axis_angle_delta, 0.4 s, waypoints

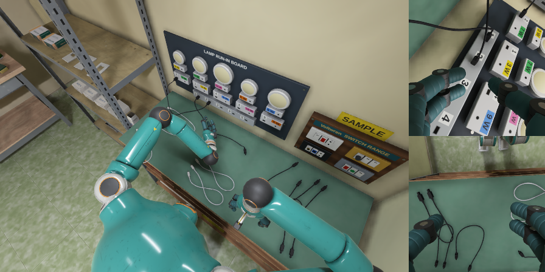R 284 -179 283, 0 0 -100, 0 100 0, 80, tips 0 -49 146, 12 47 146, -12 47 146. L 610 247 145, 76 65 -7, -26 39 88, 26, tips 0 22 146, 12 -21 146, -12 -21 147. Base. Camera 96 -203 1024, 40 38 -83, 61 -79 -7

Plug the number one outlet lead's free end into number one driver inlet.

right position: 0.0 0.0 0.0; rotation: 0.74 0.67 -0.05 0.4; gripper: 8.0; thumb: 0.0 0.0 0.0; index: 0.0 0.1 0.0; middle: 0.0 0.1 0.0
left position: -1.4 -2.3 -0.5; rotation: -0.53 0.16 -0.83 15.9; gripper: 2.7; thumb: 0.0 -0.1 0.0; index: 0.0 0.0 0.0; middle: 0.0 -0.1 0.0
base: 0.0 0.0 0.0
